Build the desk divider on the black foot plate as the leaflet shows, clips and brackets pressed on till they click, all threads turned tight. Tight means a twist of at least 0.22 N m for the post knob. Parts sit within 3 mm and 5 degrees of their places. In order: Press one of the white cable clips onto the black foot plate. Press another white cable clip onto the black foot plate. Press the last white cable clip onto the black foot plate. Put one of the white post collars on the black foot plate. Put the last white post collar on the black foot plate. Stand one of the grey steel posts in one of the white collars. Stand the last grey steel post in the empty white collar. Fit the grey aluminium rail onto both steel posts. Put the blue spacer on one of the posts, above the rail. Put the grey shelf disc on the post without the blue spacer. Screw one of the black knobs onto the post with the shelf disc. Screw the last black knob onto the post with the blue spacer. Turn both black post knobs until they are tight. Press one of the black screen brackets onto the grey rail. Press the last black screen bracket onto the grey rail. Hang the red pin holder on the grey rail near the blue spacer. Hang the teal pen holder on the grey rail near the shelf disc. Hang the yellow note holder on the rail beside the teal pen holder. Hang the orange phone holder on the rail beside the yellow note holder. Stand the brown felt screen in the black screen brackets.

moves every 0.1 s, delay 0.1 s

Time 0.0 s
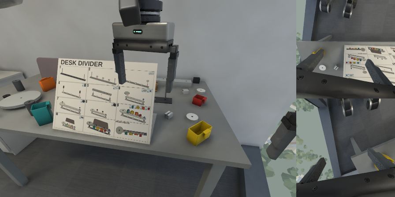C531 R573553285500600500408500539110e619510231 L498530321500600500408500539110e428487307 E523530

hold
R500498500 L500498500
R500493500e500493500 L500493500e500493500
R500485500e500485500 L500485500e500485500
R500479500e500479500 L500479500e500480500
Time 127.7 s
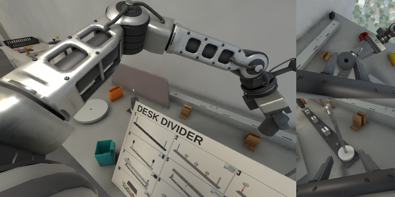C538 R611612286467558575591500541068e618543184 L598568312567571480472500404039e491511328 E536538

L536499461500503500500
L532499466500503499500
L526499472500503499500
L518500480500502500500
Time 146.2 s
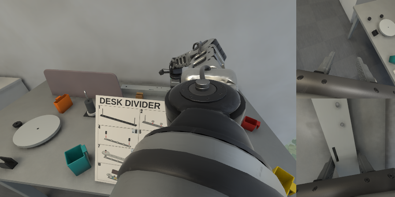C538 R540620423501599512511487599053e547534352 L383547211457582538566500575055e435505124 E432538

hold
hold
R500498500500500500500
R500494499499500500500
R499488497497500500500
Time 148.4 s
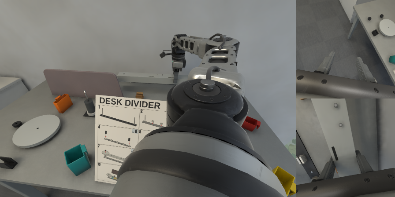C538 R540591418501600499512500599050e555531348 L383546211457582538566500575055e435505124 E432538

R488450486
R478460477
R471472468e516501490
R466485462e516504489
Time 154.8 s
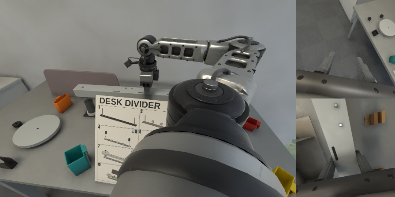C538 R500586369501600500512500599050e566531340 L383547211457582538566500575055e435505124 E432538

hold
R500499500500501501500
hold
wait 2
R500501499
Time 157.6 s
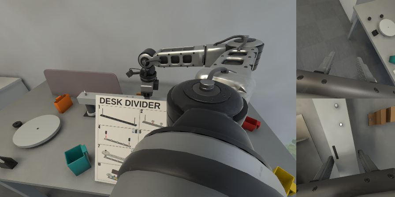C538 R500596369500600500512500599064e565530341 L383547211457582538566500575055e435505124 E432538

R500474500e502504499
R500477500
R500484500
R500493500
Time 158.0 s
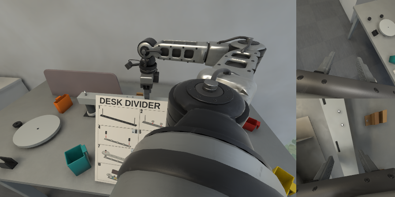C538 R500587369500600500512500599064e566531340 L383547211457582538566500575055e435505124 E432538

R500498500
hold
hold
R499497504500500503500
R498494509500500506500
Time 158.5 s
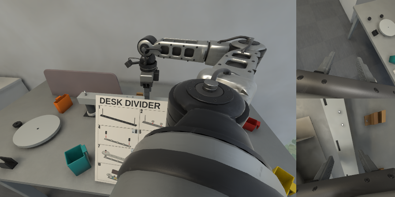C538 R500586369500600500512500599064e566531340 L383547211457582538566500575055e435505124 E432538

R496489515501500510500
R494484520502500514500
R493481524502500516500
R493480526502500518500
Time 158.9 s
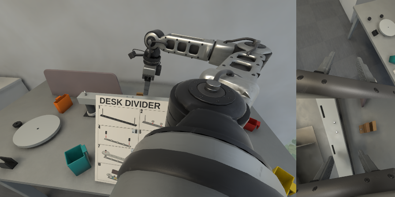C538 R498580376483599502512501599064e568532338 L383547211457582538567500575055e435505124 E432538

R493480526503500518500
R493479525503500518500e502511497
R493479525502500517500
R493480526502500517500
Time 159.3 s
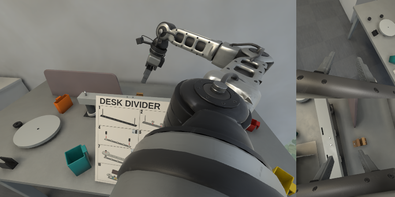C538 R495572387457590505512500599064e570536336 L383547211457582538567500575055e435506124 E432538

R493479526502500518500
R494478525503500518500
R494478525503500517500
R494478525502500517500
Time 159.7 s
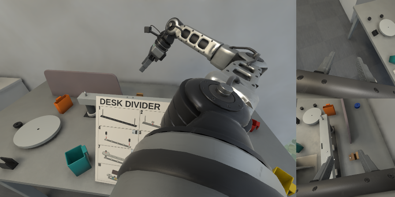C538 R492563398435576507511500599064e569539337 L383548211457582538567500575055e435506124 E432538

R494478526502500518500
R495478526502501518500
R495478524502501517500
R495479522502500515500e487504510
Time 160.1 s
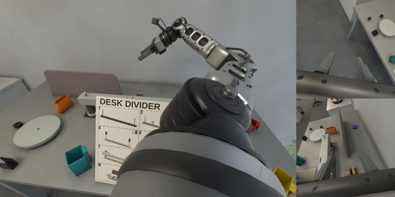C538 R490553410418556509512500599064e565540340 L383548211457582538566500575055e435506124 E432538

R497485517502500511500
R498490511501500508500
R499495505
hold
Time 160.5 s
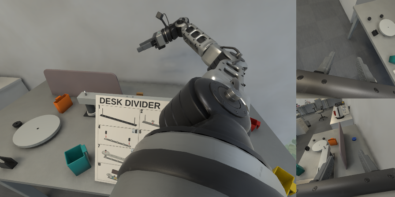C538 R488546416410542510511500599064e560540344 L383547211457582538567500575055e435505124 E432538

R500500500
hold
B500500501
B500500510
B500500527
R498500499 L500500499 B500500545
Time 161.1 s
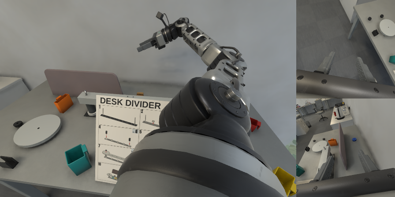C538 R489546416410542510511500599064e560540344 L383547211457582538566500575055e435505124 E432538

B500500557
L500500499 B500500561
R499500500 B500500558
B500500548
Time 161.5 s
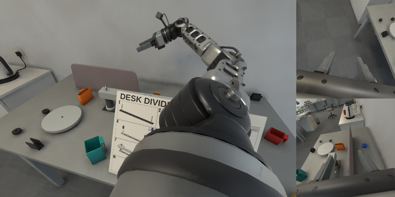C538 R488546416410542510511500599064e560540344 L383547211457582538566500575055e435506124 E432538

R501500500 B500500532
B500500514
R503500501 L500500502
hold
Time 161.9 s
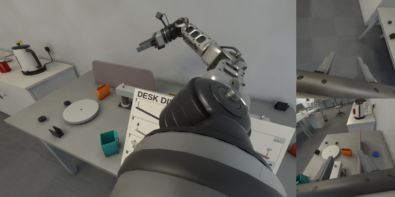C538 R488546416410543510511500599064e560540344 L383547211457582538567500575055e435506124 E432538

hold
hold
hold
B502500500
B509500499
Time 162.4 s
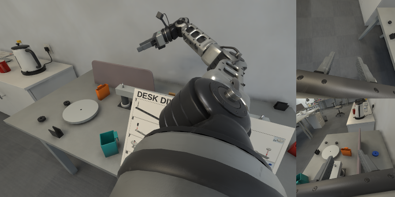C538 R488546416410543510511500599064e560540344 L383547211457582538567500575055e435505124 E432538

B519500499
B529500499
B539500498
B547500497
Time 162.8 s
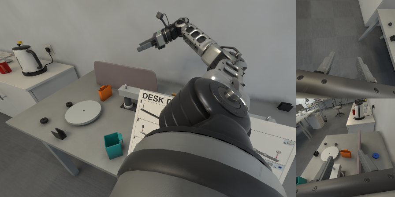C538 R488546416410542510511500599064e560540344 L383547211457582538566500575055e435505124 E432538

B554500497
B559500497
B564500497
B567500496
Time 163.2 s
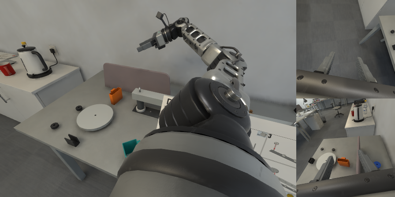C538 R488546416410542510511500599064e560540344 L383547211457582538566500575055e435505124 E432538

B568499496
B568499496
B566500497
B563500497
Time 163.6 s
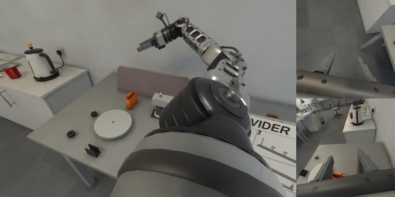C538 R488546416410543510511500599064e560540344 L383547211457582538566500575055e435505124 E432538

B559500497
B553500497
B546500497
B538500498
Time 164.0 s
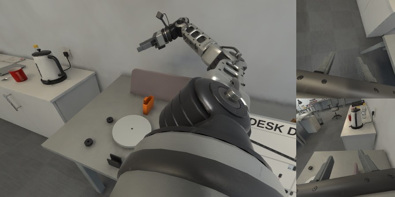C538 R489546416410543510511500599064e560540344 L383547211457582538567500575055e435505124 E432538

B529500498
B519500499
B509500499
B502500493
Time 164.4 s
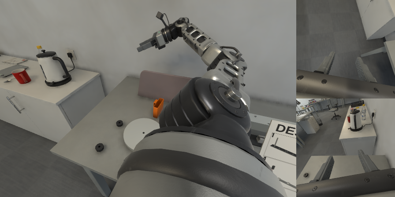C538 R489546416410543510511500599064e560540344 L383547212457582538567500575055e435505124 E432538

B499500478
R502500500 B499500460
L500500502 B500500447
R502500501 B501500441
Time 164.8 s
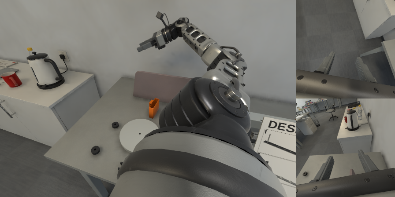C538 R489546416410543510511500599064e560540344 L383547211457582538567500575055e435505124 E432538

B501500444
R500500500 B500500454
R499500499 B500500471
L500500499
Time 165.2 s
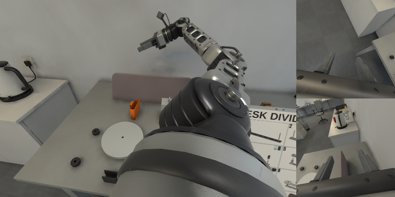C538 R489546416410542510511500599064e560540344 L383547212457582538566500575055e434505124 E432538

R497500500 L500500498
hold
hold
hold
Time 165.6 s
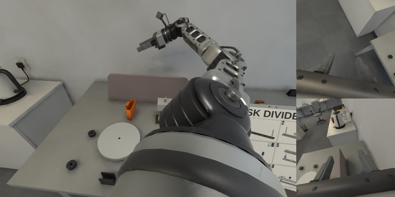C538 R488546416410542510511500599064e560540344 L383547211457582538566500575055e435505124 E432538

hold
hold
B506500500
B520500500
B535500500
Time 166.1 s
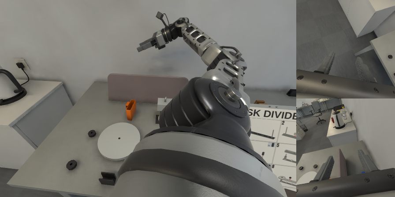C538 R488546416410542510511500599064e559540344 L383546211457582538566500575055e434505124 E432538

B542500500
B539500500
B526500500
hold
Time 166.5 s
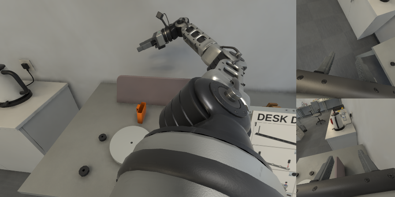C538 R489546416410543510511500599064e560540344 L383547211457582538567500575055e435505124 E432538

hold
hold
hold
hold
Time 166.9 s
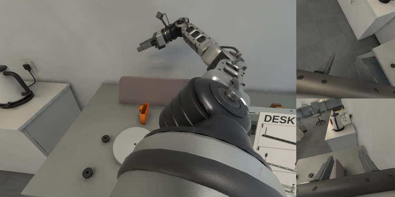C538 R488546416410542510511500599064e560540344 L383546211457582538566500575055e434505124 E432538

hold
R501504501500501499500
R502510502499501497500
R505520503498502493500
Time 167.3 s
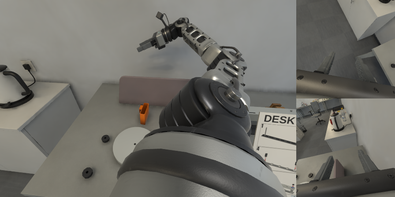C538 R489546416410543511512500599064e560540344 L383547211457582538566500575055e435505124 E432538

R507529504498503490506
R509538506497504488500
R511545508497505486500
R512548508496506484500
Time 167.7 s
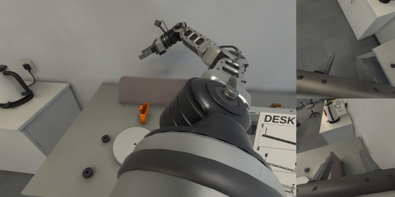C538 R491558418417555513516502599070e560539344 L383547211457582538566500575055e435505124 E432538

R512548507496506484500e495497504
R512548507497506484500e493500505
R513548508497506484500
R512547508496505484500
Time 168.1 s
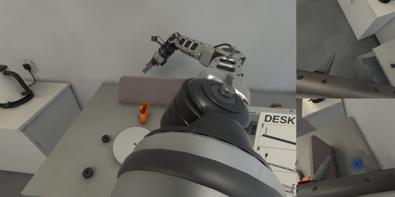C538 R497579421434573515525502597070e559538345 L383547211457582538566500575055e435505124 E432538

R512546507496505485500
R511539506497505487500
R510532505498504489500
R506522503499503492500
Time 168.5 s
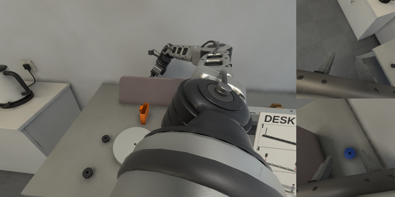C538 R502599424453587515533501594070e551535350 L383547211457582538566500575055e435505124 E432538

R503513502499502495500
R502506501
hold
hold
